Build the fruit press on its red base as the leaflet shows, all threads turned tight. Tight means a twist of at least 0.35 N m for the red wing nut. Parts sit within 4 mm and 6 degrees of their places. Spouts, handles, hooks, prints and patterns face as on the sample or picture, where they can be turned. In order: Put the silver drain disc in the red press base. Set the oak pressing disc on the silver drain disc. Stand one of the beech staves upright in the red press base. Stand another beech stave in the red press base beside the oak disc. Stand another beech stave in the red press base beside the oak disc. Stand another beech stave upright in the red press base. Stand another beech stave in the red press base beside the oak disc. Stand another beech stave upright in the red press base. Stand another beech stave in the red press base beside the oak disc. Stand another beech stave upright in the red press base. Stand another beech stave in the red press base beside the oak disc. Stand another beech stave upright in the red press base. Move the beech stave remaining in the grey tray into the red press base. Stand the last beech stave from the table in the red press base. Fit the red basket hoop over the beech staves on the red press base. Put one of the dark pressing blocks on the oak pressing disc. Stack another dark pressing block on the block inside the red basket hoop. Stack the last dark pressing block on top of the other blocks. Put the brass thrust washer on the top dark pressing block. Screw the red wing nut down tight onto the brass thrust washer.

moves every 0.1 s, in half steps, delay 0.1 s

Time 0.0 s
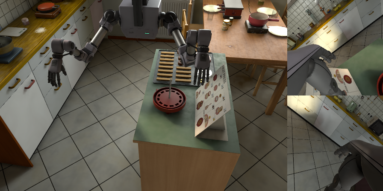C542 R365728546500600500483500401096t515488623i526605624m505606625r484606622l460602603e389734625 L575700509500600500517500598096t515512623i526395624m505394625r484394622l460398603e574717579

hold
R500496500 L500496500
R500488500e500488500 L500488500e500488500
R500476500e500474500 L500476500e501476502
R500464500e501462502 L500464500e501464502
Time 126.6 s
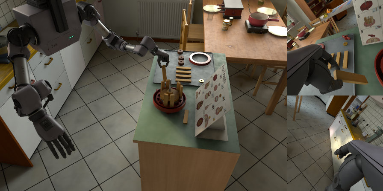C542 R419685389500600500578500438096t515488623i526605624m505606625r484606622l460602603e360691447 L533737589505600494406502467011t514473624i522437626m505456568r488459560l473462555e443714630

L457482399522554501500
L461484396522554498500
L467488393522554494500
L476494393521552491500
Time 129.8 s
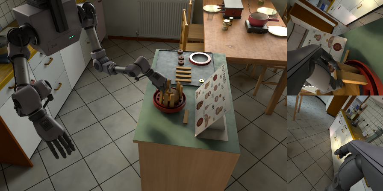C542 R419685389500600500578500438096t515488623i526605624m505606625r484606622l460602603e360691447 L527741528533592519431510571011t515473625i522437626m505456566r488458559l473461553e428719574

L495510497
L496510495
hold
hold
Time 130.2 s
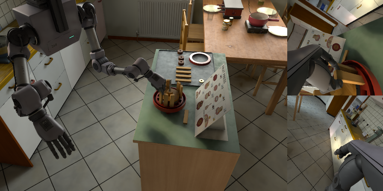C542 R419685389500600500578500438096t515488623i526605624m505606625r484606622l460602603e360691447 L526743527533592519431511571011t515473625i522437626m505456566r488458559l473461553e427720574

hold
L500502500t501496499i500504499
Lt499500500i500501500
L500502500t500501500i500499500
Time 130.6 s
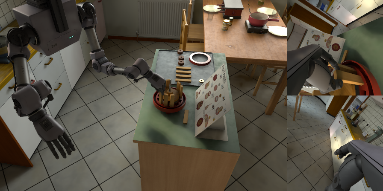C542 R419685389500600500578500438096t515488623i526605624m505606625r484606622l460602603e360691447 L526744527533592519431510571012t515473625i522437626m505456566r488458559l473461553e427720574

hold
Lt501501500i500499500
L500496500i500499500
L499480502t500505500i500495500
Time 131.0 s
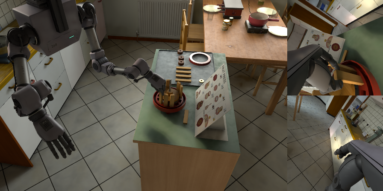C542 R419685389500600500578500438096t515488623i526605624m505606625r484606622l460602603e360691447 L526744527533592519431510571014t515475625i522435626m505456566r488458559l473461553e427720574

L500462509t500505499i501493499m500500504r500501503l500501503
L500462537t500504499m500500506r500501505l500501504
L500472571t500500499i500497500m500500506r500501505l500501505
L502482601t500499500m500500505r500501504
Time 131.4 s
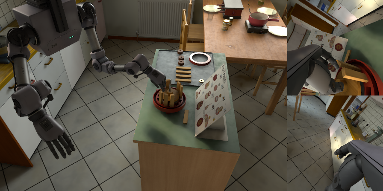C542 R419685388500600500578500438096t515488623i526605624m505606625r484606622l460602603e360691447 L526737532533592519431511571022t515479624i523429626m505456570r489459562l473462556e427720575

L506488613i500501500l500500502
L513498617l500500501
L522508614t500499500r500500501l500500501
L533526607
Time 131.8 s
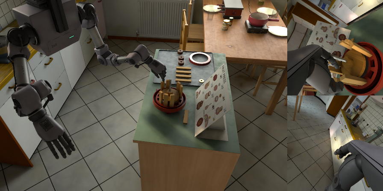C542 R419685389500600500578500438096t515488623i526605624m505606625r484606622l460602603e360691447 L528736556533592519431511571020t515478624i523430626m505456574r489460565l473462559e432723599

L543544592
L553564570
L558572552
L547558539
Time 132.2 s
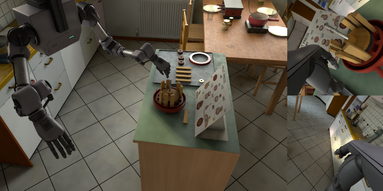C542 R419685389500600500578500438096t515488623i526605624m505606625r484606622l460602603e360691447 L538746574533593519431510571020t515478624i523430626m505456574r489460566l473462559e439718625

L530536537
L514516524
hold
hold
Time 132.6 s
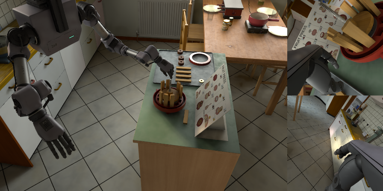C542 R419685389500600500578500438096t515488623i526605624m505606625r484606622l460602603e360691447 L543753580533593519431510571020t515478624i523430626m505456574r489460566l473462559e442715630

hold
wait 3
L499502497
hold
hold
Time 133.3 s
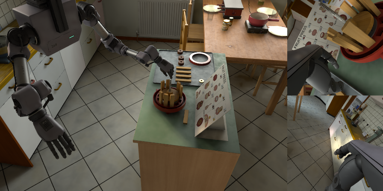C542 R419685389500600500578500438096t515488623i526605624m505606625r484606622l460602603e360691447 L543753580533592519431511571020t515478624i523430626m505456574r489460566l473462559e442715629

hold
B500501499
B502509494
B506524485
B510539477
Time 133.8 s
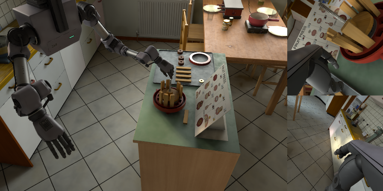C542 R418685389500600500578500437096t515488623i526605624m505606625r484606622l460602603e360691448 L544753579533593518431510572020t515478624i523430626m505456574r489460566l473462559e443715629

L505496503 B511546473
B510544473
B508535478
B505519488
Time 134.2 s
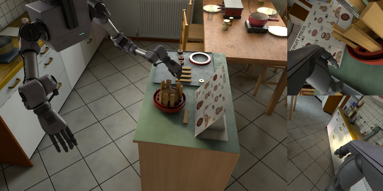C542 R420685397500600500573500432096t515488623i526605624m505606625r484606622l460602603e366691460 L559753577535592516436510576020t515478624i523430626m505456574r489460566l473462559e462715635

hold
hold
hold
hold
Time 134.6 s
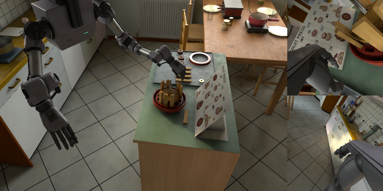C542 R421685399500600500572500430096t515488623i526605624m505606625r484606622l460602603e368691463 L563753576535592515438510578020t515478624i523430626m505456574r489460566l473462559e467715636

hold
L499512528503514499500
L499524558503530497500
L501536594504544495500
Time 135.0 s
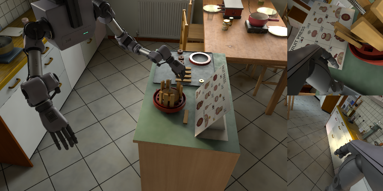C542 R420685398500600500572500430096t515488623i526605624m505606625r484606622l460602603e368691463 L563754578536592515441510580020t515478624i523430626m505456574r489460566l473462559e467714638

L501540609505554493500
L500534602505550493500
L499530584502540494500
L498528571502534496500
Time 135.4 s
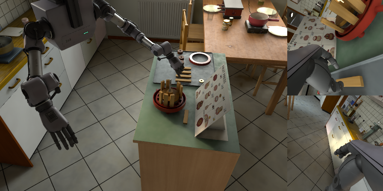C542 R421685399500600500572500430096t515488623i526605624m505606625r484606622l460602603e368691463 L563761598543590505472509596020t515478624i523430626m505456574r489460566l473462559e473697662

L499534563502532496500
L500542550503530497500
L498538525501524498500
L497518507
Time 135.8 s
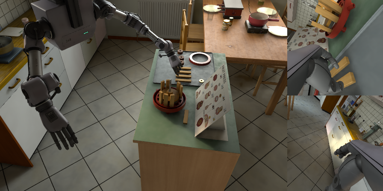C542 R421685399500600500572500430096t515488623i526605624m505606625r484606622l460602603e368691463 L564769611546588496495507600020t515478624i523430626m505456574r489460566l473462559e478687668

L499504502
hold
hold
L500518500t500497500i500504500
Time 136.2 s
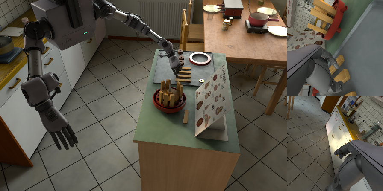C542 R421685399500600500572500430096t515488623i526605624m505606625r484606622l460602603e368691463 L563771612546588493501508600020t515478624i523430626m505456574r489460566l473462559e479688666

L499532502500502500500t500496500i499505500
L497528501t500496500
L500510500t500496500i499505500
L499506502t500496500i499505500
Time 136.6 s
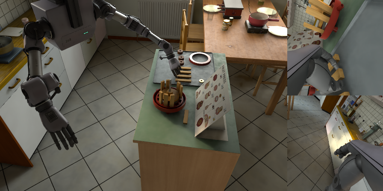C542 R421685399500600500572500430096t515488623i526605624m505606625r484606622l460602603e368691463 L563775612546588492501508600014t515475624i522434626m505456574r489460566l473462559e479691663

L499510502t500496500
L501512503t501498499i500503499
L500508504m500500498r500500498l500500499
L505486504t501498499l500500498
